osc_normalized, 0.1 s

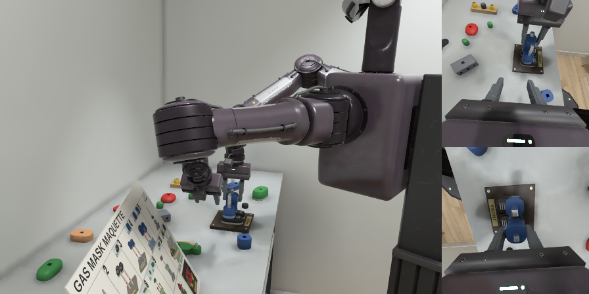R 499 -18 84, 1 0 -100, 85 52 1, 43. L 450 159 136, 33 -58 -74, -86 -50 1, 51. Base. Camera -264 904 536, 65 -73 -22, -74 -67 3

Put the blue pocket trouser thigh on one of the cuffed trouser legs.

[0.000, 0.000, 0.000, 0.000, 0.000, 0.000, 0.04, 0.000, -0.002, 0.000, 0.000, 0.000, 0.000, 0.07, 0.000, 0.000, 0.000]
